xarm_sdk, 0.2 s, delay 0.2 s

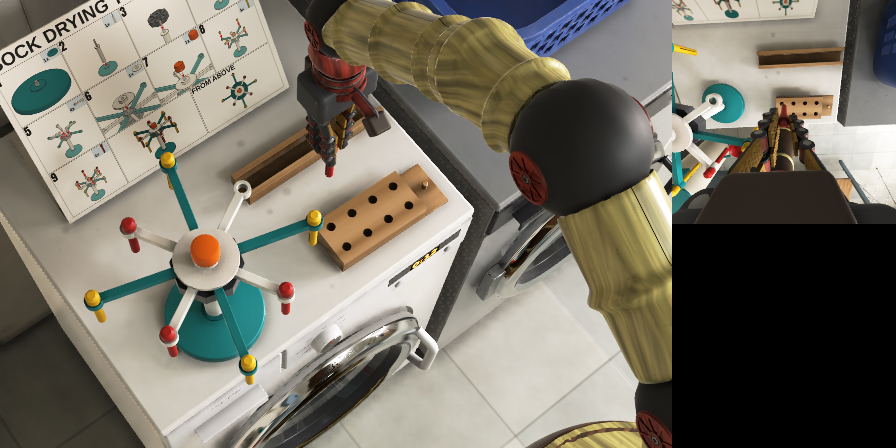R 629 -223 258, 0 0 -100, -24 -97 0, 16. Base. Camera 253 343 1496, 22 -35 -91, -78 -62 5
arm.set_servo_cartesian([629.2, -222.5, 258.5, 179.8, 0.2, -13.8])
arm.set_gripper_position(106)
base.move(0.0, 0.0, 0.0)

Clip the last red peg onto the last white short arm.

arm.set_servo_cartesian([676.1, -135.1, 325.8, 179.9, 0.3, -13.8])
arm.set_gripper_position(76)
base.move(0.2, 0.0, 0.0)
